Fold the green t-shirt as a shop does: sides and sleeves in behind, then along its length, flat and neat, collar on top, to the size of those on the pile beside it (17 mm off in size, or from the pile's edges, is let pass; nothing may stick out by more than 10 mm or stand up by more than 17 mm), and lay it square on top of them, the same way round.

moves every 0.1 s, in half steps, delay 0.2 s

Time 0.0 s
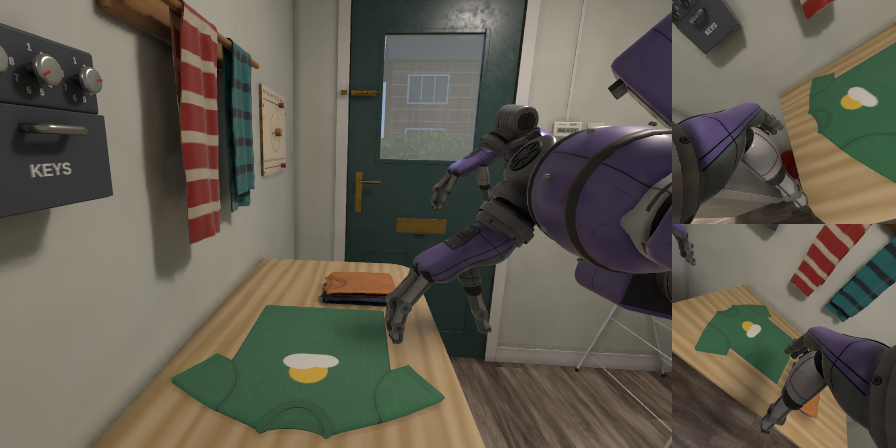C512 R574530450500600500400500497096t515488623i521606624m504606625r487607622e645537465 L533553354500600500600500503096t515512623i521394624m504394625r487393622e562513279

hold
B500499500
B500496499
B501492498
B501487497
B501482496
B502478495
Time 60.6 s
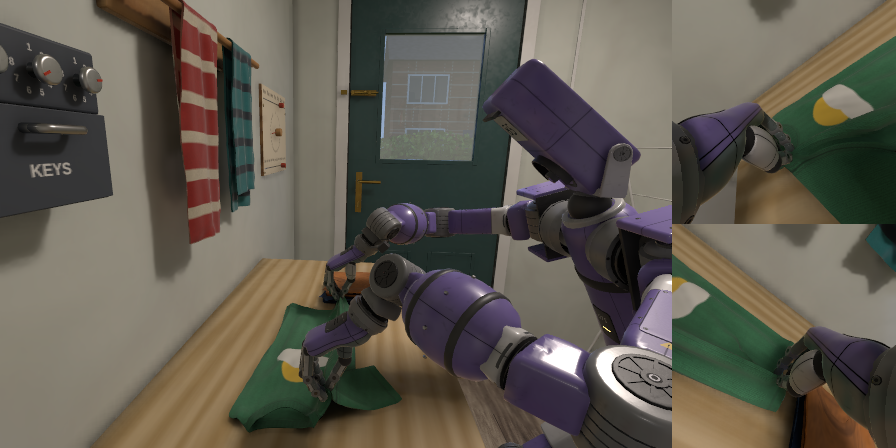C512 R504594471497600500400497508000t515544622i524554625m504555624r488550622e583554522 L497594380498600500600502492000t516457623i524445625m504446625r487450622e568555318

R484476501500500502500 L484476501500500502500
R482476502 L482476502
R482476502 L480476502
R478474503500500502500 L478474501500500502500
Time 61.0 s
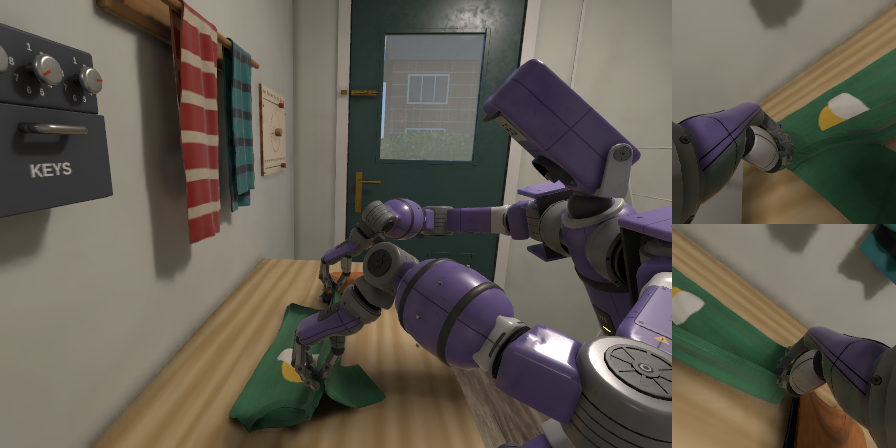C512 R501589471497600500400497508000t515544622i524554625m504555624r488550622e581552521 L494589381497600500600503492000t516457623i524445625m504446625r487450622e566553319

R478476503e488484492 L478474503
R478474501e491482494 L478472503
R476474501498500502500 L476472503498500502500
R476474501 L474474501
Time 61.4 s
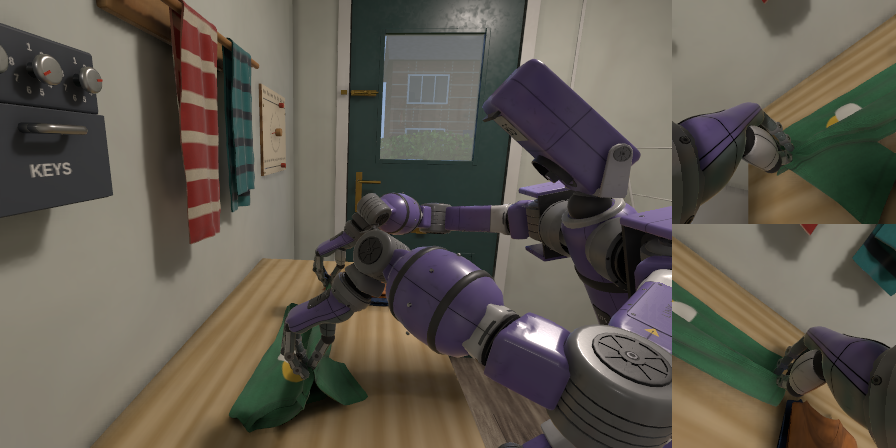C512 R497584472496600501400496508000t515544622i524554625m504555624r488550622e579550519 L489584381496600501600504492000t516457623i524445625m504446625r487450622e564552322

R476476503500500502500 L474474501500500502500
R474476503 L474474501
R474476501500500502500 L472476504500500502500e487484517
R474476501 L472476502e487480517
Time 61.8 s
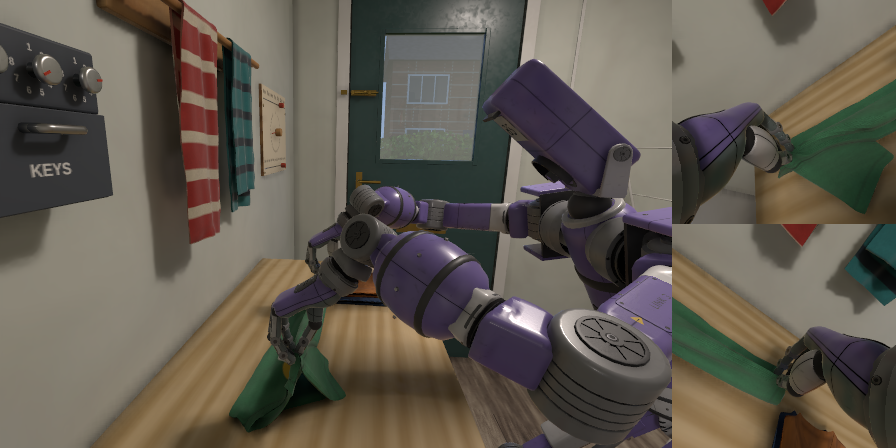C512 R491578472495600500400495508000t515544622i524554625m504555624r488550622e576547517 L484578381495600500600505492000t516457623i524445625m504446625r487450622e561549325

R474476501500500502500 L472478502500500502500
R472478504 L472478502
R472480502500500502500 L472478504500500502500
R474482501 L472478502
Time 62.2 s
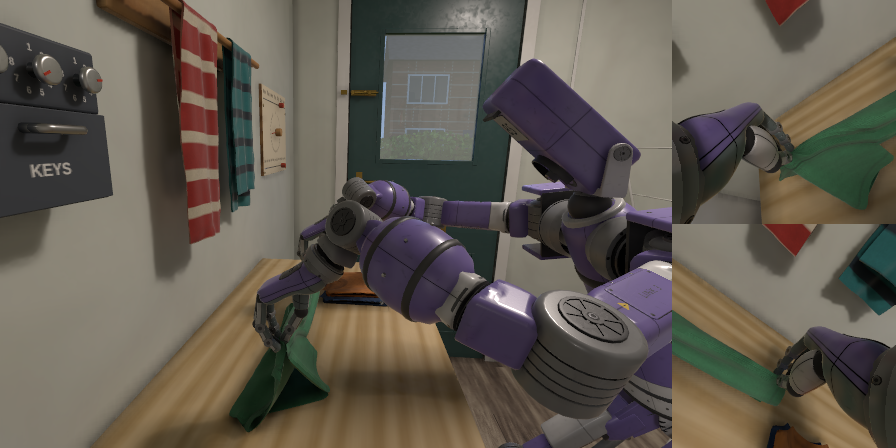C512 R486573473494600500400494508000t515544622i524554625m504555624r488550622e573545513 L478573382494600501600506492000t516457623i524445625m504446625r487450622e558546329

R476480501501500504500 L474480501499500504500
R476482503 L474482501
R478484503 L476484503
R478486503 L476484503
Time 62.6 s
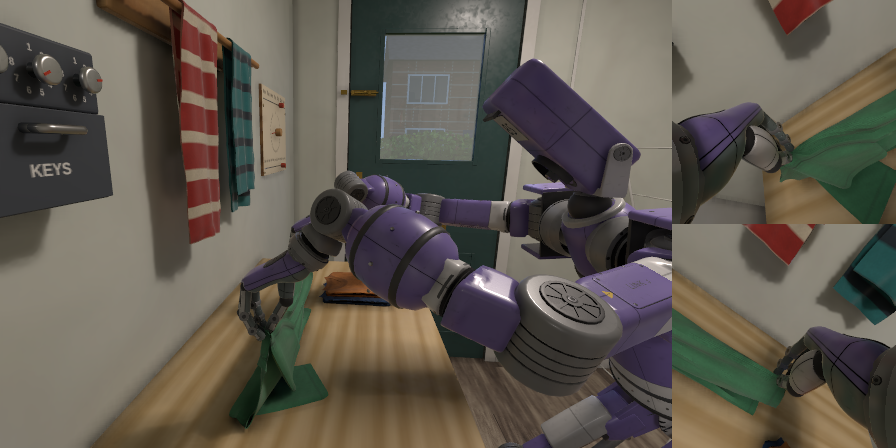C512 R480569473493600501401493508000t515544622i524554625m504555624r488550622e570543510 L472569382493600501599507492000t516457623i524445625m504446625r487450622e555543333

R480488500 L478486503
R482488502 L480488500500500502500
R482490502500500502500 L482488502
R484492501 L484490501
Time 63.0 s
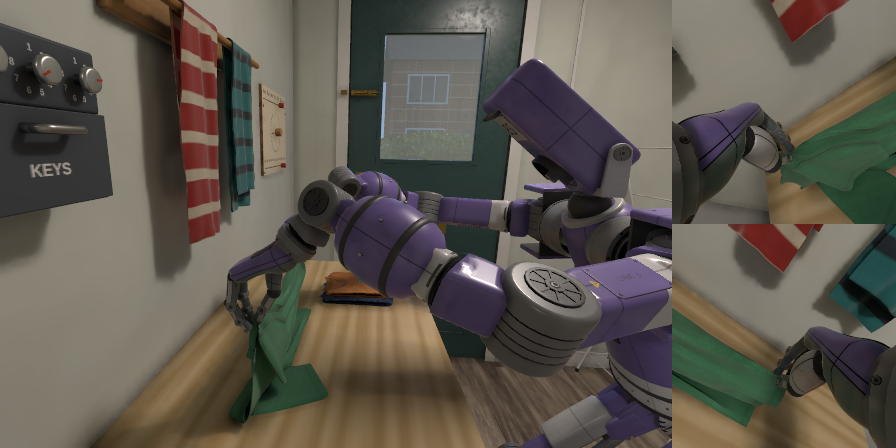C512 R475566473493600501401493508000t515544622i524554625m504555624r488550622e567541506 L467565383492600500599508492000t516457623i524445625m504446625r487450622e553541338

R486492501 L486492501
R490492500 L488494500
R492494502 L492494500500500502500
R494498501 L494496501
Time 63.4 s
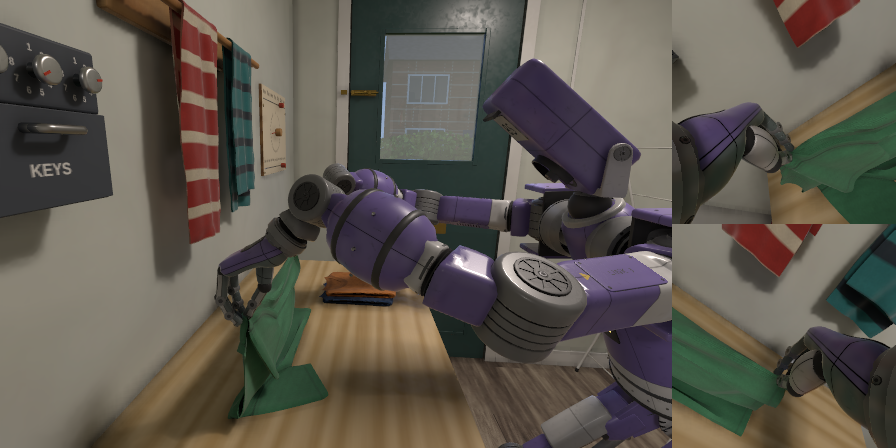C512 R472564474492600501401492508000t515544622i524554625m504555624r488550622e565539503 L463563383492600500599508492000t516457623i524445625m504446625r487450622e552539341

hold
R498500500 L498500500
hold
hold
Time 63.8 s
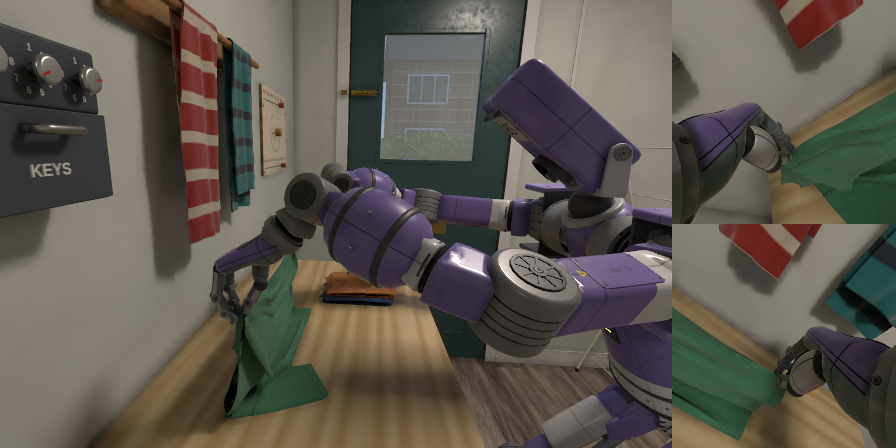C512 R471564474492600501401492508000t515544622i524554625m504555624r488550622e565539502 L462563383491600501599509492000t516457623i524445625m504446625r487450622e551539342

hold
hold
hold
hold
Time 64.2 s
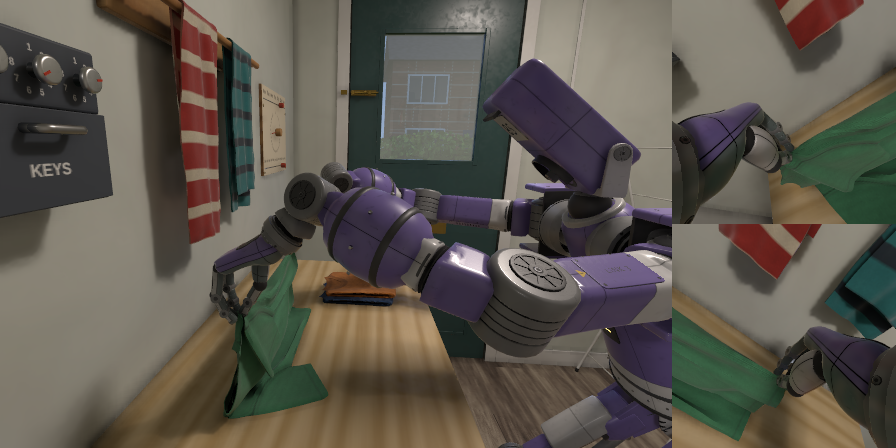C512 R471564474492600501401492508000t515544622i524554625m504555624r488550622e565539502 L462563383491600501599509492000t516457623i524445625m504446625r487450622e551539342

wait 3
R500500500500500502500
R498500500 L498500500
R496500501498500502500 L494500501500500502500
R494500499499500504500 L492500502501500504500
R492500500501500506500 L490500500501500504500
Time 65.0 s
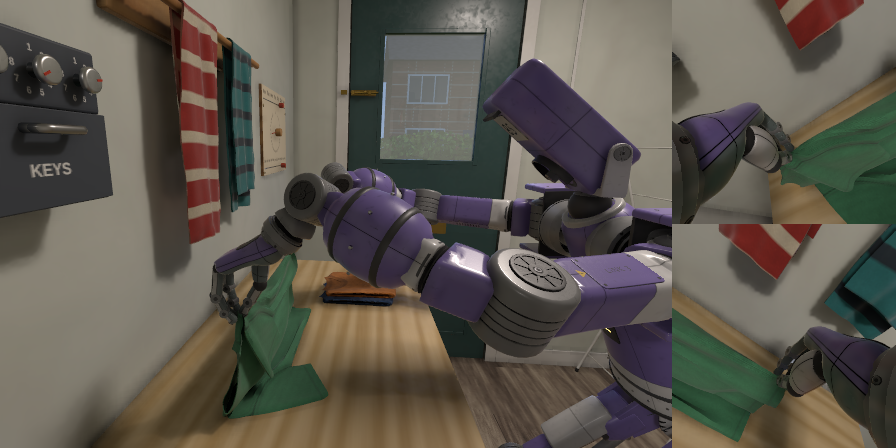C512 R470564474491600501401491508000t515544622i524554625m504555624r488550622e565539502 L462563383491600501599509492000t516457623i524445625m504446625r487450622e551539342

R490500500501500506500 L488500500501500506500
R488502502501500506500 L486502501499500506500
R488502502499500506500 L485506499500500508500
R490504502500500508500 L488506500502500508500
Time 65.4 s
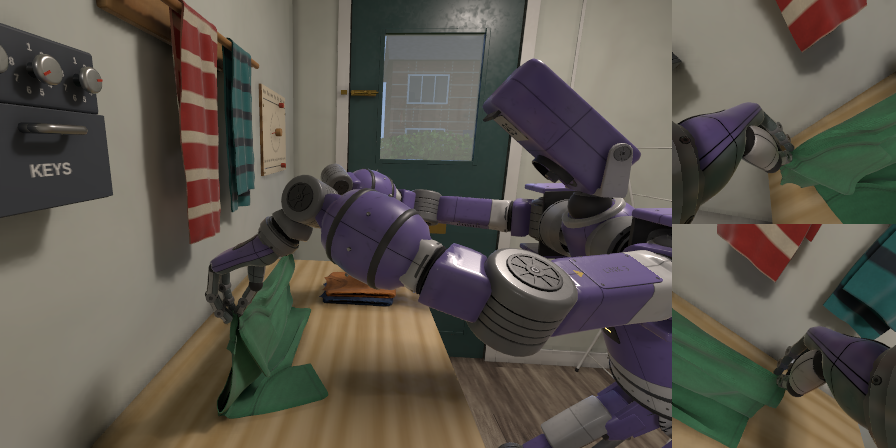C512 R469564474488599501401488508000t515544622i524554625m504555624r488550622e565539502 L459563383488599501599512492000t516457623i524445625m504446625r487450622e551539343

R492506502500500508500 L489508498502500508500
R496508501502500508500 L494510499500500508500
R500510500502500508500 L498512500500500508500
R502514500502500508500 L502516500502500508500
